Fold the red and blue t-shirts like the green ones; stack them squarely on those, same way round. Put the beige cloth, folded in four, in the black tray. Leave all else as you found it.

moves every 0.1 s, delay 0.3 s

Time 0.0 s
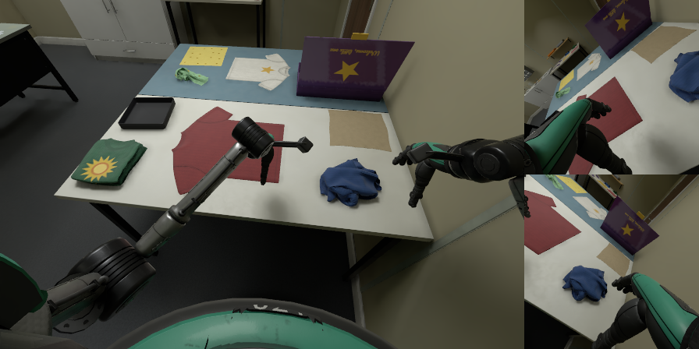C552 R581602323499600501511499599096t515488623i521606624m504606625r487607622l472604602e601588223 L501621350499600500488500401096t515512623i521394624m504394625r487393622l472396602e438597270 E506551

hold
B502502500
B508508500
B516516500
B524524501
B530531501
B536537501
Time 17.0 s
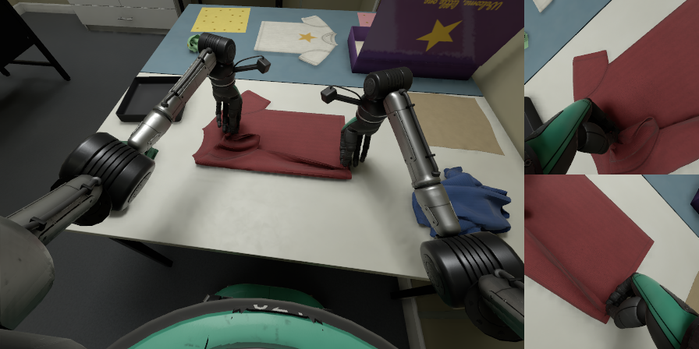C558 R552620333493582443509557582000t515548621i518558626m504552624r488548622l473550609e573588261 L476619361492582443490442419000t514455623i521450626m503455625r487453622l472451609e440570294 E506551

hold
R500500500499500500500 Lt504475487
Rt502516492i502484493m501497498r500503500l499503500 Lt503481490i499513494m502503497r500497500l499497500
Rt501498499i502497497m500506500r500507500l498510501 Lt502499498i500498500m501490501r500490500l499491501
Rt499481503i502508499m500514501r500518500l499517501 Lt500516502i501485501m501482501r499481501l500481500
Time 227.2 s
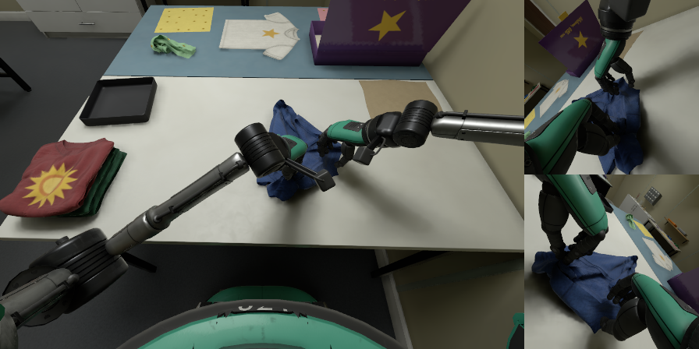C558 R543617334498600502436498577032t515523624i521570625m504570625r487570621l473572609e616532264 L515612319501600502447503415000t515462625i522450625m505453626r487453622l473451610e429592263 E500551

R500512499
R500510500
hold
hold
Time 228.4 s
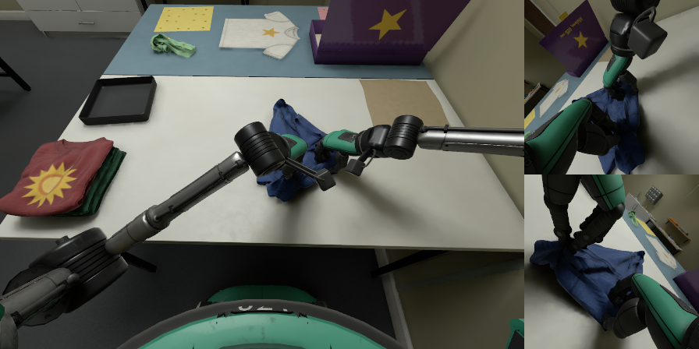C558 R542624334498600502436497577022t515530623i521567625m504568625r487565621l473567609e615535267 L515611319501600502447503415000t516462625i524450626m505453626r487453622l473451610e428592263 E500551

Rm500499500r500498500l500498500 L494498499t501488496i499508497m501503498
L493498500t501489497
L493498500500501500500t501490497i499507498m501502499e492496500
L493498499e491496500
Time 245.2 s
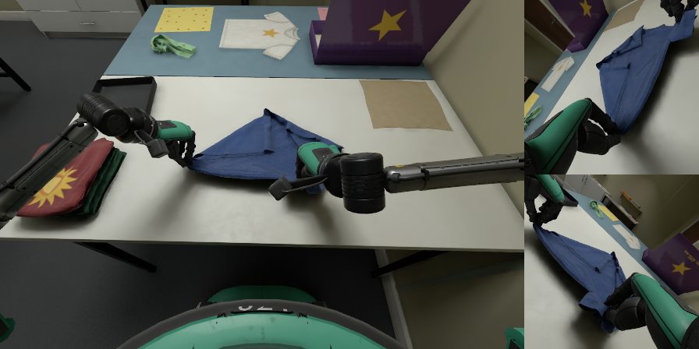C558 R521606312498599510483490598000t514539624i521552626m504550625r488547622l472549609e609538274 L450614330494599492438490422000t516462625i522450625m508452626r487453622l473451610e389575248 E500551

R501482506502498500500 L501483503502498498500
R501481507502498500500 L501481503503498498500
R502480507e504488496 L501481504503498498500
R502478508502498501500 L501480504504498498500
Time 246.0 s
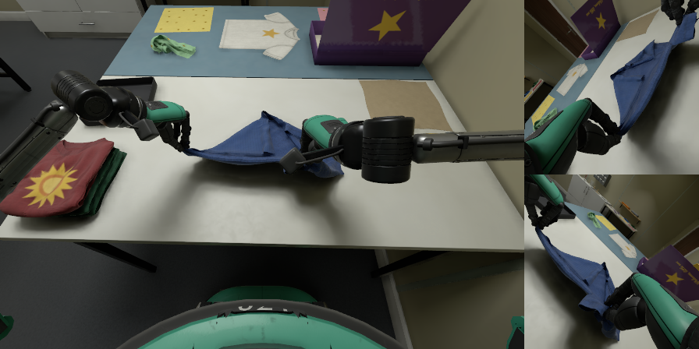C558 R522590318496599515478484596000t514539624i521552626m504550625r488547622l472549609e613531270 L452600333499600500442500418000t516462625i522450625m508452626r487453622l473451610e388572249 E500551

R503474512502498501500 L501476506504497497500
R502473512503497501500 L501475507504497497500
R502473513503497500500e502488496 L502475508504498497500
R503473514503498501500 L502474509504498497500
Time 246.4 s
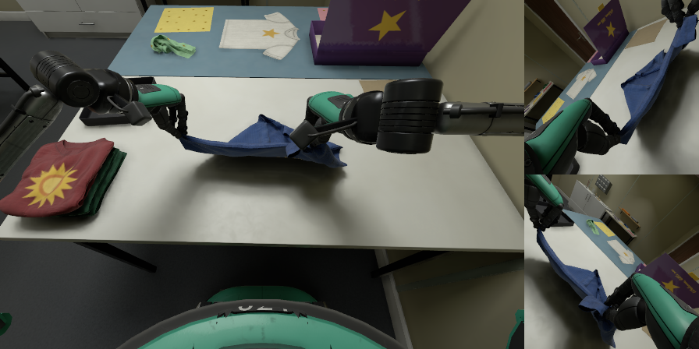C558 R523580323495598517474482595000t514539624i521552626m504550625r488547622l472549609e615527267 L452590336504600506446507416000t516462625i522450625m508452626r487453622l473451610e388571251 E500551

R503473515503499501500 L502474510504498498500
R503473516503499501500 L501473511504498498500
R502472517503499501500 L502473511504498498500
R502472518503499501500 L501473513504498498500
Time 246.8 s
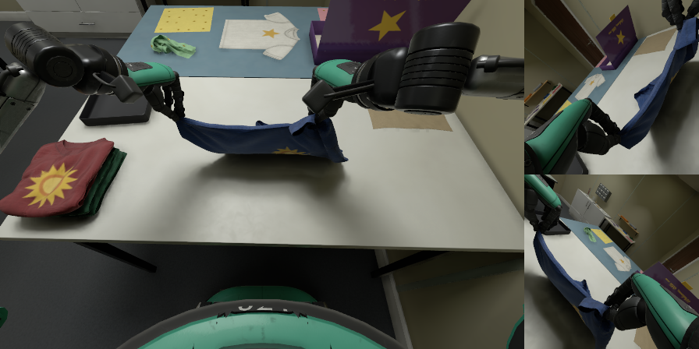C558 R524571328493598521472478593000t514539624i521552626m504550625r488547622l472549609e615524266 L453581340507599511448513415000t516462625i522450625m508452626r487453622l473451610e388571253 E500551

R503472518503499501500 L501473514504497498500
R503471519504499501500 L502473514504497497500
R503472520504499501500t505531485e498491502 L502473515505498497500
R503472521504499501500e496490503 L501473515505498498500e504497509
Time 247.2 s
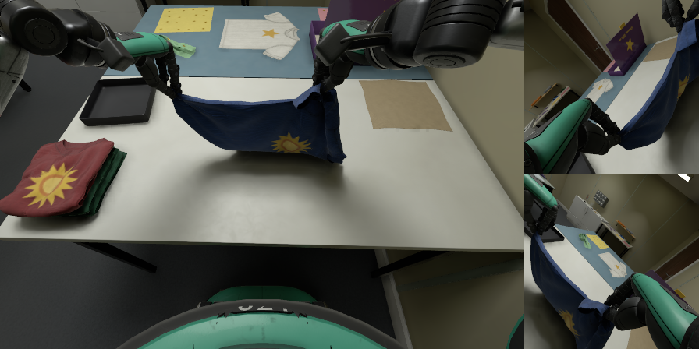C558 R525560335492597525471474592000t514539624i521552626m504550625r488547622l472549609e615522266 L454570345509598517451519415000t516462625i522450625m508452626r487453622l473451610e390569259 E500551

R503472521503499501500 L501473516505498498500e507494517
R502473521503499502500 L501473516504497498500
R502474521503499501500e495493505 L502474517504497498500
R503472522504499501500e494491505 L502472517505497498500
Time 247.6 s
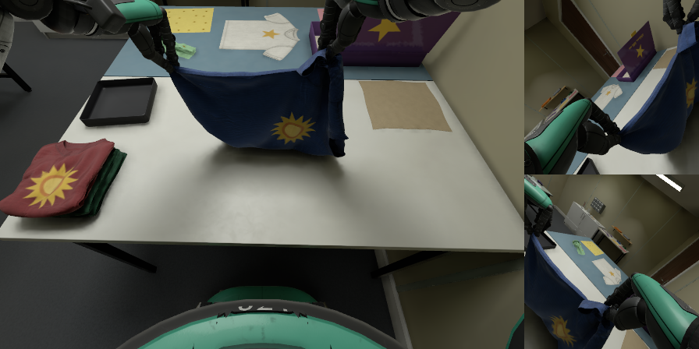C558 R526547345490595530470468590000t514539624i521552626m504550625r488547622l472549609e614518267 L454558352512596524455527415000t516462625i522451625m508453626r487453622l473451610e393567267 E500551

R502472521504499501500e494490505 L502474516505498498500
R502474520504499501500 L501476515504498498500
R501473520504500501500 L500475516504498498500
R502476520503500502500 L500477516504498498500
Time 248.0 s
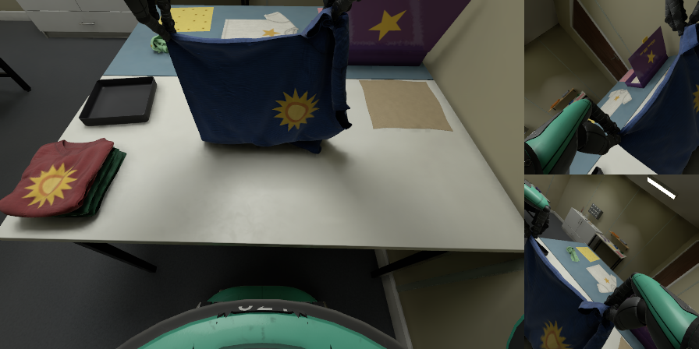C558 R527537352488594533469465588000t514539624i521552626m504551625r488547622l472549609e612515268 L455548358514595529459532415000t516462625i522451625m508453626r487453622l473451610e396564272 E500551

R502476520503500502500 L501476516504498498500
R502476520504500501500 L501477516504498498500
R501477519504500501500 L501478515504499498500
R501478519504500501500 L501479515504499499500
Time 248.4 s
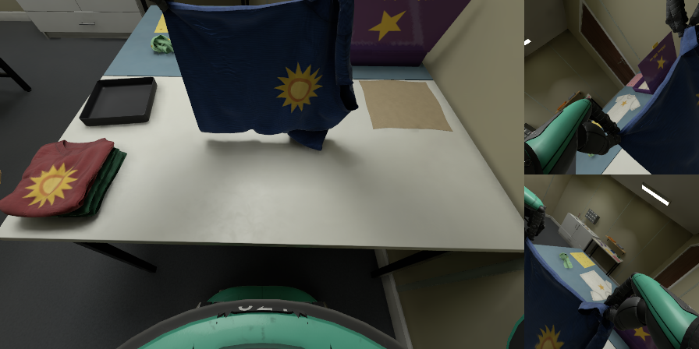C558 R528526362486592538469460586000t514539624i521552626m504551625r488547622l472549609e608512272 L456538366515592535462538416000t516462625i522451625m508453626r487453622l473451610e401559279 E500551

R501479519503500501500 L501479515504498499500
R501479519503500501500 L501480515504498499500
R501480518503500501500e490491506 L500481515503498498500
R501481517503500501500 L500482514503499498500
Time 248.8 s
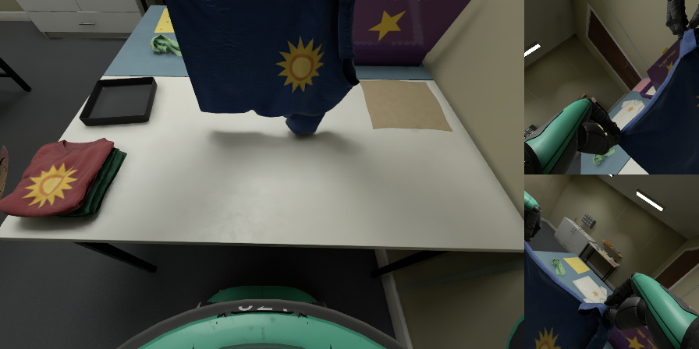C558 R528518369485590542469456584000t514539624i521552626m504551625r488547622l472549609e606511275 L456530372516590539464543417000t516462625i522451625m508453626r487453622l473451610e403556283 E500551

R501481516503500501500 L500483513503499499500
R501483515503500501500 L501484513504499499500
R501484514503501501500 L501485513503499499500
R501485514503501501500 L500486512503499499500
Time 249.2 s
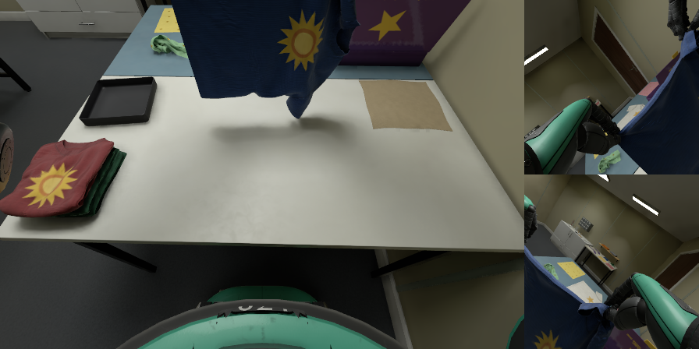C558 R528510376484588545470453583000t514539624i521552626m504551625r488547622l472549609e601508277 L456523378518588543467547418000t516462625i522451625m508453626r487453622l473451610e407551287 E500551

R500486513 L500486511503499499500
R500487512502500501500 L500488510502498499500
R500488511502500501500 L501488509502499499500
R501489510502500501500 L501490508502499499500
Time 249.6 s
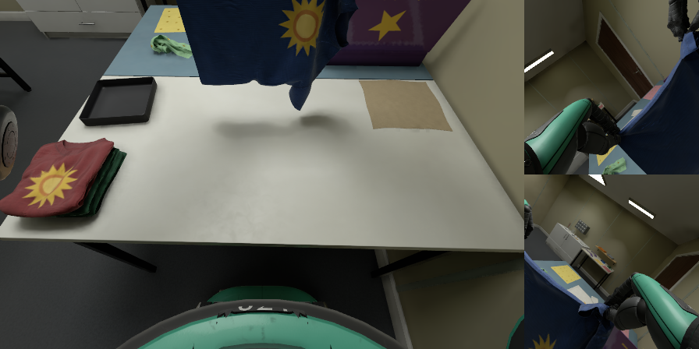C558 R529503383483586548471449581000t514539624i521552626m504551625r488547622l472549609e596506281 L456516384518586547469551420000t516462625i522451625m508453626r487453622l473451610e410547290 E500551

R500493506 L500493505
R500497502501500500500
hold
hold
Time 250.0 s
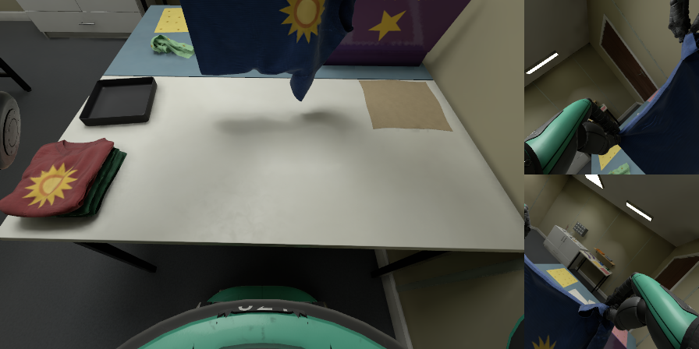C558 R529499387482585550472447580000t514539624i521552626m504551625r488547622l472549609e593505283 L457512387518585549471553420000t516462625i522451625m508453626r487453622l473451610e413544292 E500551

hold
hold
hold
hold
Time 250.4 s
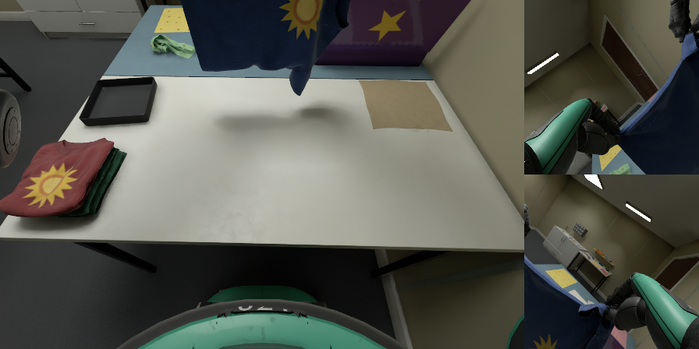C558 R529499387482585550472447580000t514539624i521552626m504551625r488547622l472549609e593505283 L457512387518585550471553420000t516462625i522451625m508453626r487453622l473451610e413544292 E500551

hold
hold
hold
hold
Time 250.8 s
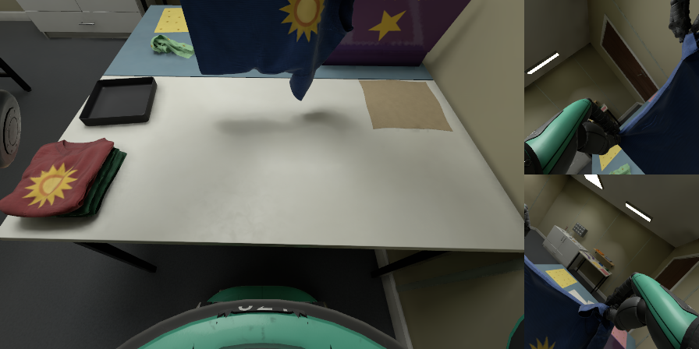C558 R529499387482585550472447580000t514539624i521552626m504551625r488547622l472549609e593505283 L457512387518585550471553420000t516462625i522451625m508453626r487453622l473451610e413544292 E500551

hold
hold
hold
hold
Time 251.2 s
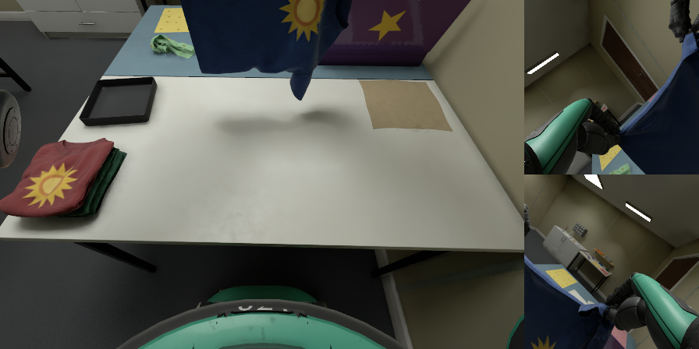C558 R529499387482585550472447580000t514539624i521552626m504551625r488547622l472549609e593505283 L457512387518585550471553420000t516462625i522451625m508453626r487453622l473451610e413544292 E500551

hold
hold
hold
hold
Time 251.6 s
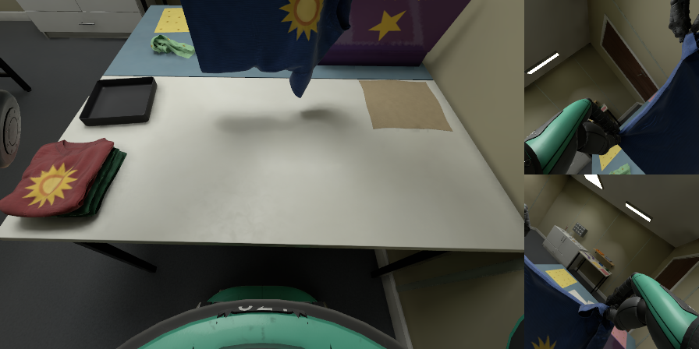C558 R529499387482585550472447580000t514539624i521552626m504551625r488547622l472549609e593505283 L457512387518585550471553420000t516462625i522451625m508453626r487453622l473451610e413544292 E500551

hold
hold
hold
hold
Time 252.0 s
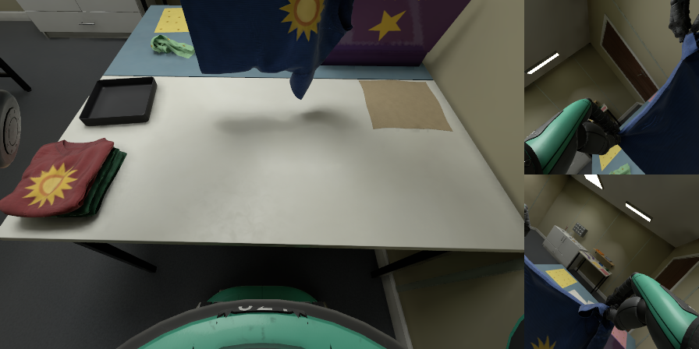C558 R529499387482585550472447580000t514539624i521552626m504551625r488547622l472549609e593505283 L457512387518585550471553420000t516462625i522451625m508453626r487453622l473451610e413544292 E500551

hold
hold
hold
hold
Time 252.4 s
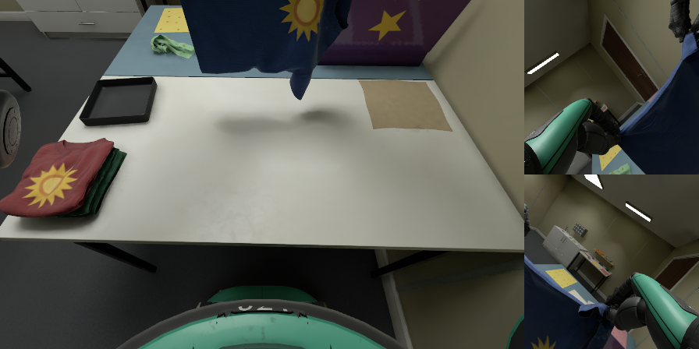C558 R529499387482585550472447580000t514539624i521552626m504551625r488547622l472549609e593505283 L457512387518585550471553420000t516462625i522451625m508453626r487453622l473451610e413544292 E500551

hold
hold
hold
hold
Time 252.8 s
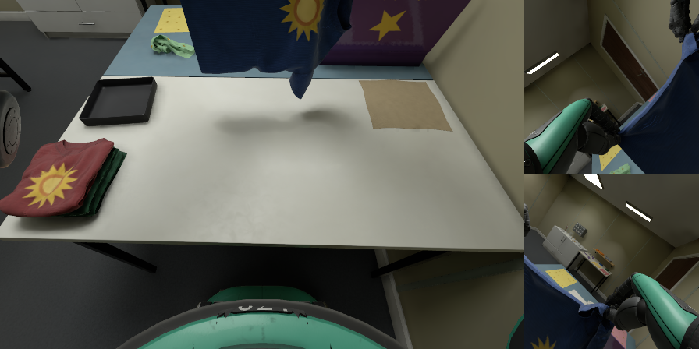C558 R529499387482585550472447580000t514539624i521552626m504551625r488547622l472549609e593505283 L457512387518585550471553420000t516462625i522451625m508453626r487453622l473451610e413544292 E500551

hold
hold
hold
hold
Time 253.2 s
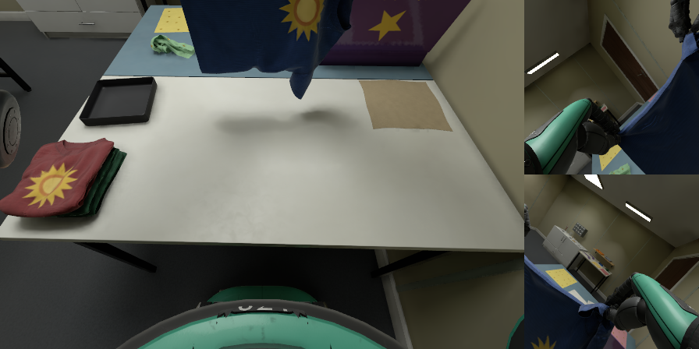C558 R529499387482585550472447580000t514539624i521552626m504551625r488547622l472549609e593505283 L457512387518585550471553420000t516462625i522451625m508453626r487453622l473451610e413544292 E500551

hold
R500501504 L500501504501500500500
R500502509501500500500 L499502509
R499503513502500501500 L499504513502499499500
R499504515503501501500 L499503515503499499500
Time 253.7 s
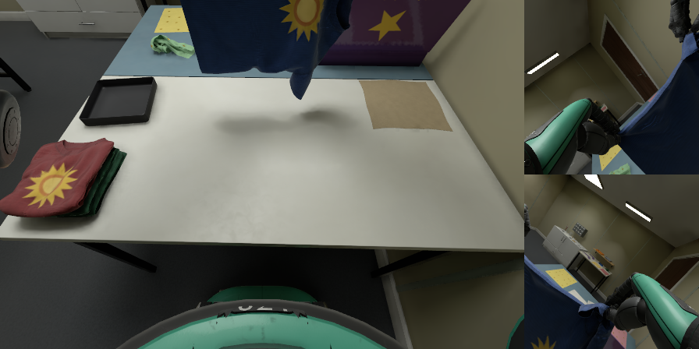C558 R529499387482585550472447580000t514539624i521552626m504551625r488547622l472549609e593505283 L457512387518585550471553420000t516462625i522451625m508453626r487453622l473451610e413544292 E500551

R500505517503501501500 L499504517503499499500
R500505518503501501500 L499504519503499499500
R499505519504501501500 L499505520504499499500
R499505520504501501500 L499505520504499499500
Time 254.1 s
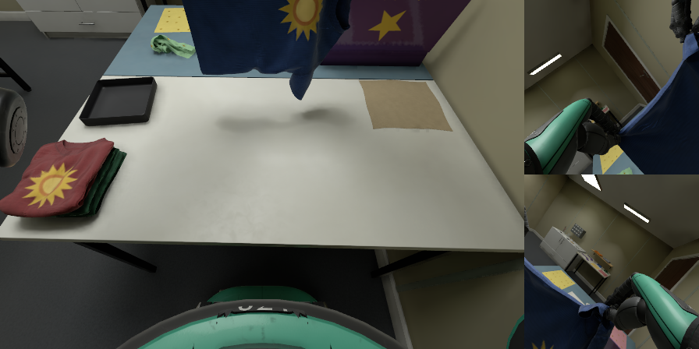C558 R529500394481583553473444578000t514539624i521552626m504551625r488547622l472549609e590506285 L456514394519583553472556422000t516462625i522451625m508453626r487453622l473451610e415544293 E500551

R499506520504501501500e488502508 L499505520504499499500
R500506519504501501500e489502507 L500504519504499498500
R500504517504501501500e489502507 L499504518503499499500
R500504516503501501500 L499503516503499499500
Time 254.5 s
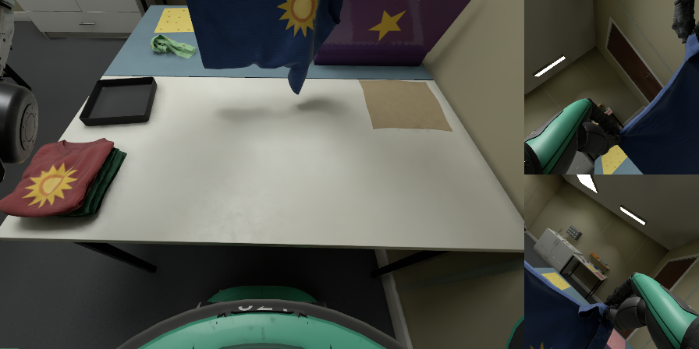C558 R528503402481580557475440576000t514539624i521552626m504551625r488547622l472549609e586508289 L456516402519580557474560424000t516462625i522451625m508453626r487453622l473451610e418543294 E500551

R500503514 L500503513503499499500
R500504510502500501500 L499504510
R500506503 L499505504
R500510496500500500500 L500508497
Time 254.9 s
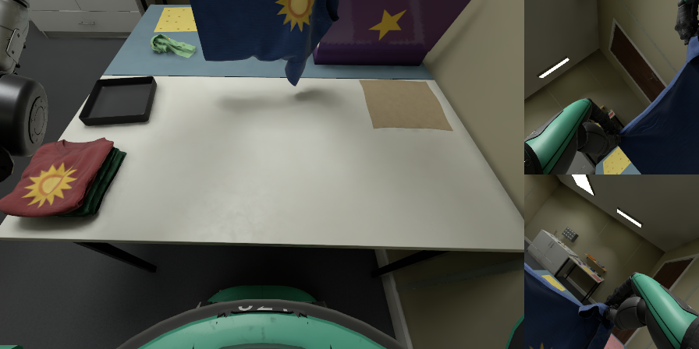C558 R528504408481578560476437574000t514539624i521552626m504551625r488547622l472549609e582509290 L456517409520578560475563426000t516462625i522451625m508453626r487453622l473451610e420542295 E500551

R500511491499500499500 L501511492499500500500
R500512490498500499500 L500512491498501501500
R499514489 L499513491
R500515489498499500500 L499514491498501501500
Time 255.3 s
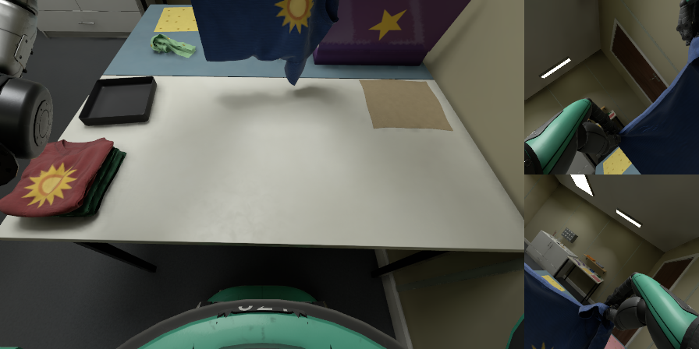C558 R528508409480577560476437574000t514540624i521552626m504551625r488547622l472549609e583511291 L456521409520577560476563427000t516462625i522451625m508453626r487453622l473451610e420545295 E500551

R500516488498499499500 L500515490
R500516487498499499500 L500514490498501500500
R500517486498499499500 L500515489498501501500
R500517485497499499500 L500515488497501501500
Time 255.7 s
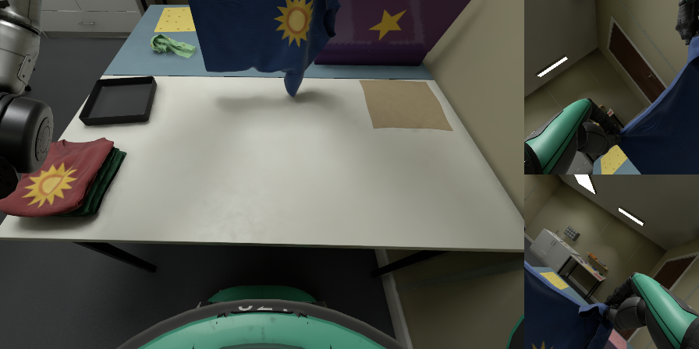C558 R528514405481579558475439575000t514539624i521552626m504551625r488547622l472549609e588513289 L456526406520579558474561425000t516462625i522451625m508453626r487453622l473451610e418549293 E500551

R500517484497500499500e512501493 L500517487497501501500
R500518483497500499500 L500517486497501501500
R499518482497499499500 L500517485497501501500
R500519481497499499500 L500518484497501501500
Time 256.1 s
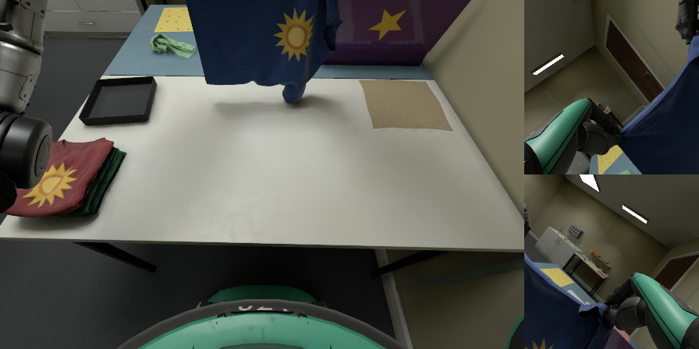C558 R528520399481581556474441576000t514539624i521552626m504551625r488547622l472549609e592515287 L456532402519581556473559424000t516462625i522451625m508453626r487453622l473451610e416553291 E500551

R500519480497500499500 L500518484497501501500
R500519479496500499500 L500519484497501501500
R500519478496499499500 L500519483497501501500
R500520478496499499500 L500520482496501501500
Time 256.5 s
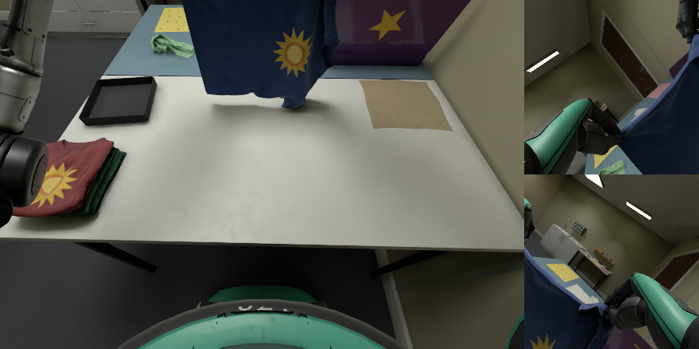C558 R528528392482583553473444578000t514539624i521552626m504551625r488547622l472549609e597516284 L456540396519583552471556422000t516462625i522451625m508453626r487453622l473451610e412558287 E500551

R499521477496500499500 L500520481496501501500
R499521477496500499500e511502490 L500520481496501501500
R500521477497499499500 L500520481496501502500
R500521476497499499500 L500520480496502502500
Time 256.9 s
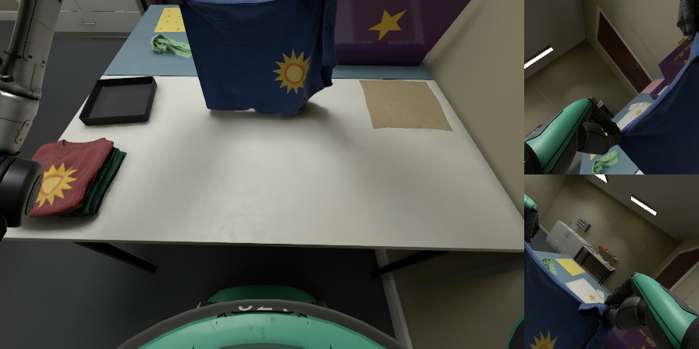C558 R528538382483586548472449581000t514539624i521552626m504551625r488547622l472549609e603520279 L456549387518586548469551420000t516462625i522451625m508453626r487453622l473451610e408564281 E500551

R499523476496499498500 L500521480496502501500
R499523476495500498500 L500521480496501501500e488507484
R500523476495500498500 L500521480496501502500
R500523476495499499500 L500521479496502502500
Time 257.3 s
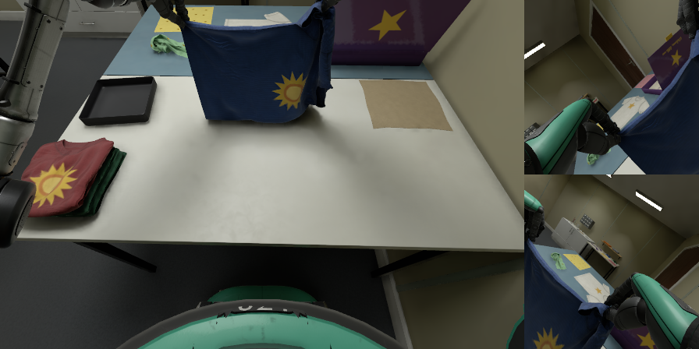C558 R528546374484588545470453583000t514539624i521552626m504551625r488547622l472549609e607521276 L456556380517588544467547418000t516462625i522451625m508453626r487453622l473451610e405567277 E500551

R500524476495499498500 L500522479495502502500
R499524476495499498500 L500522479495502502500
R500524476495499498500 L500522479495502502500
R499525476495499498500 L500521479495502502500
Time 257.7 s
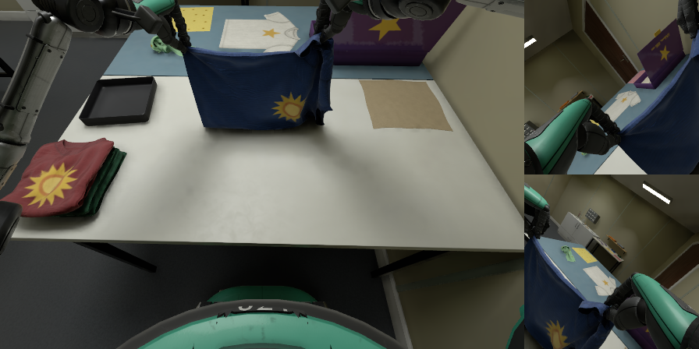C558 R528557363486592538468460586000t514539624i521552626m504551625r488547622l472549609e611525272 L456566371516591538464541416000t516462625i522451625m508453626r487453622l473451610e399571269 E500551

R500524476495499498500 L500521479495502502500
R500524476495499498500e505503493 L501521479495503502500
R500523476495499499500e506502492 L500521478495502502500
R499523476495499499500 L501521478495502502500
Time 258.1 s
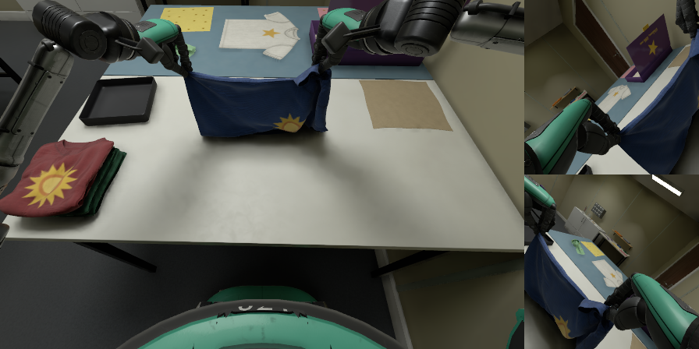C558 R528566354488594532467465588000t514539624i521552626m504551625r488547622l472549609e613527269 L455574363514594532461535415000t516462625i522450625m508453626r487453622l473451610e397573264 E500551

R499523476495499498500 L500521479495502503500
R500523477495499498500 L500520479495502502500
R500523477495499498500 L500520479495502503500
R500523477494499497500 L501520479495503503500
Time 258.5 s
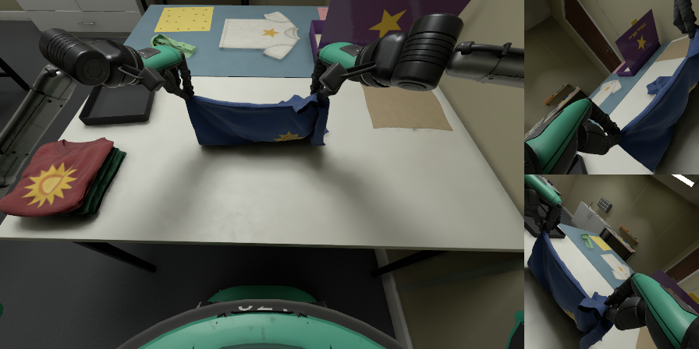C558 R528575344489596526465472589000t514539624i521552626m504551625r488547622l472549609e615528266 L456583354513596525458528414000t516462625i522450625m508453626r487453622l473451610e393574258 E500551

R499523477494498497500 L500520480494503503500
R499523478494498497500 L500520481494503503500
R499522479494498497500 L500519481494503503500
R500521479494498497500 L501518481494503503500
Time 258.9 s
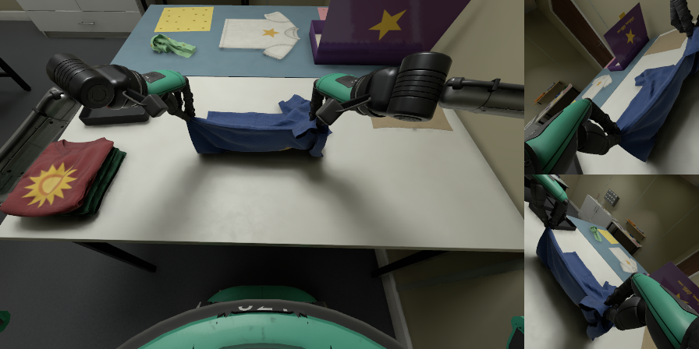C558 R528585334492598519463480591000t514539624i521552626m504551625r488547622l472549609e616531264 L455591345509598519454521414000t516462625i522450625m508453626r487453622l473451610e390574252 E500551

R500520479494498498500e500501499 L501518481494503503500
R500520479494498498500 L500517482495502503500
R499519480495498498500 L500517482495502503500
R499519481495499497500 L500516482495503503500
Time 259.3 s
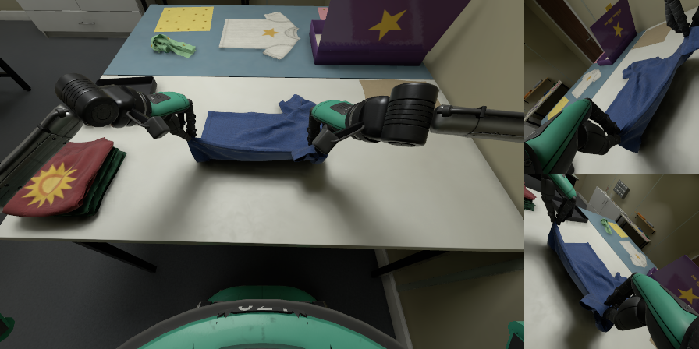C558 R528594326496599510460489591000t514539624i521552626m504551625r488547622l472549609e617533264 L456599337506599510450512414000t516462625i522450625m508452626r487453622l473451610e388573249 E500551

R499518482495499498500 L501515483495503503500
R499517482495498498500 L500514483495502503500
R500516482495498498500 L501514484495502503500
R500515482495498497500 L501513484495503503500
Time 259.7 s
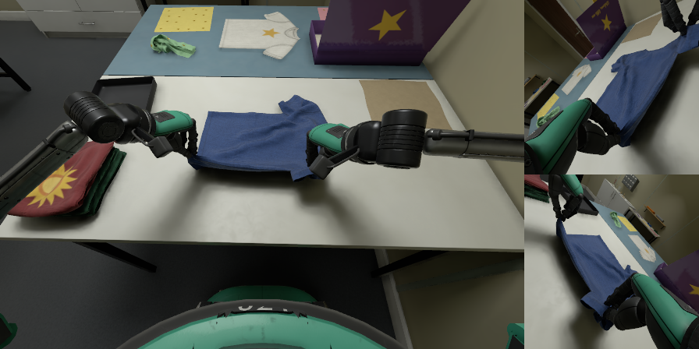C558 R527602317499600503458496590000t514539624i521552626m504551625r488547622l472549609e617534263 L455606330502600503446504416000t516462625i522450625m508452626r487453622l473451610e387573245 E500551

R500515483494498497500 L501512485495503504500
R499514484495498497500 L500511485495503504500
R500513485495498497500 L500510486496503503500
R500513485495498498500 L500510486496503503500
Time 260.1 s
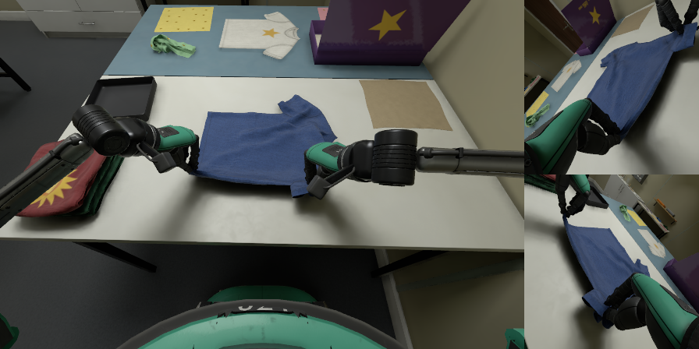C558 R527609309502600495455505589000t514539624i521552626m504551625r488547622l472549609e616537264 L455612322497600496443495418000t516462625i522450625m508452626r487453622l473451610e386572243 E500551

R500512487496498498500 L501509487496502503500
R499511487496498498500 L501508488496502503500
R499510488496498498500e497500505 L500508488496502502500
R499508489497498498500 L500507489497502502500
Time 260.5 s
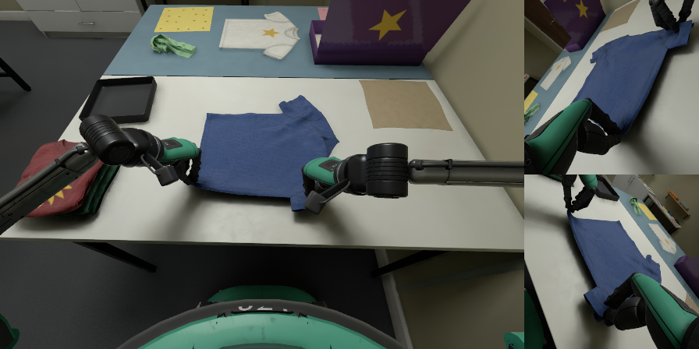C558 R527614304505599489453512587000t514540624i521552626m504551625r488547622l472549609e616538264 L455616317492599491441488420000t516462625i522450625m508452626r487453622l473451610e385572242 E500551

R500505494498499499500 L500504493
R500502497
L500500500
hold
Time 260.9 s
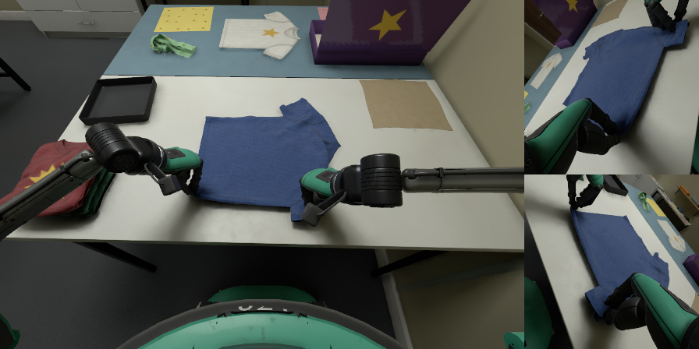C558 R527618299509598485451517585000t514540624i521552626m504551625r488547622l472549609e615539266 L455619312489598487439483423000t516462625i522450625m508452626r487453622l473451610e385572242 E500551

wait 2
R500496501501500500500 L500496502
R501493503 L501493503
R502490504501500501500 L501490504501500499500
R502488505 L502490504
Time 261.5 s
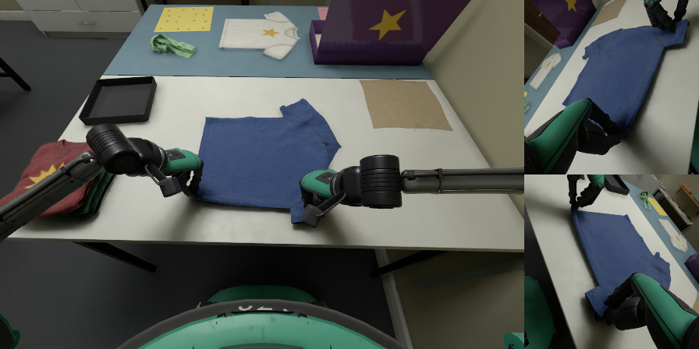C558 R527618299509598485451518585000t514540624i521552626m504551625r488547622l472549609e615539266 L455619312489598487439483423000t516462625i522450625m508452626r487453622l473451610e385572242 E500551

R502487506501499501500 L501488505501499499500
R502486506 L502487505
R502485507502499501500 L502485506501500499500
R502484507 L502484506502500499500
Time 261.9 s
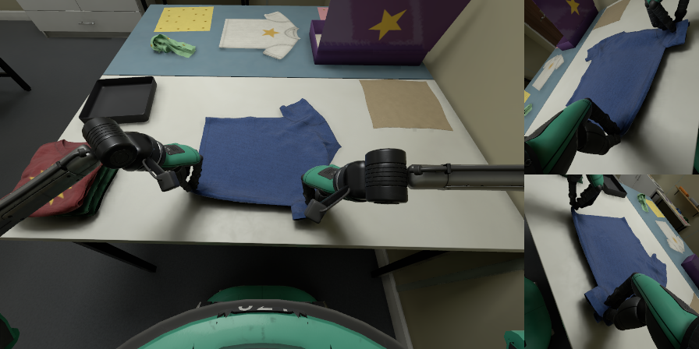C558 R528615300508599486451516586000t514540624i521552626m504551625r488547622l472549609e616538265 L456616314490599488439484422000t516462625i522450625m508452626r487453622l473451610e385572243 E500551

R502483507502500501500 L502484507
R503482508 L502484507501499499500
R503482508501499501500 L502484507501499499500
R503483508501499501500 L502483507502499499500
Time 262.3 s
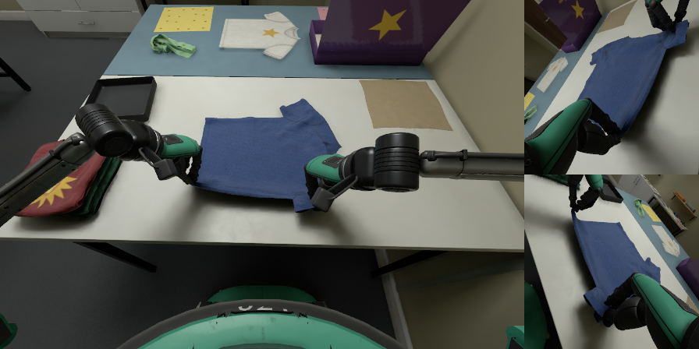C558 R529609303507599488450514585000t514540624i521552626m504551625r488547622l472549609e617536263 L457610316491599489439486422000t516462625i522450625m508452626r487453622l473451610e386572245 E500551

R502483507502499501500 L502483507502500499500
R502484507 L502484506501500499500
R502484507502499501500 L502485506501499499500
R503485507 L501486506501499499500
